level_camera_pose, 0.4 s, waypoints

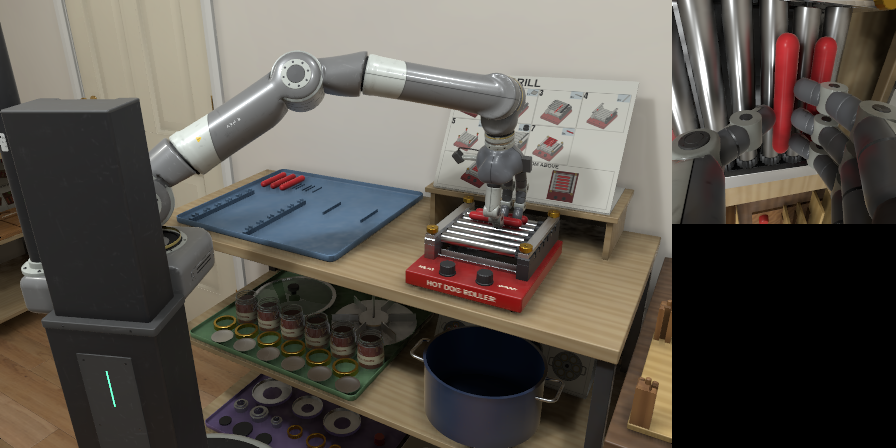R 344 503 1203, 13 97 19, 53 -23 81, 14, tips 0 -20 176, 30 17 178, 0 17 178, -30 17 178. Base. Camera 620, -2 39 92, 100 5 0
R586626551513597519553477581014t500500500i500500500m500500500r500500500 B500500500

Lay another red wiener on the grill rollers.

R586626551513597519553477581017t500498501i500502500m500502500r500502500
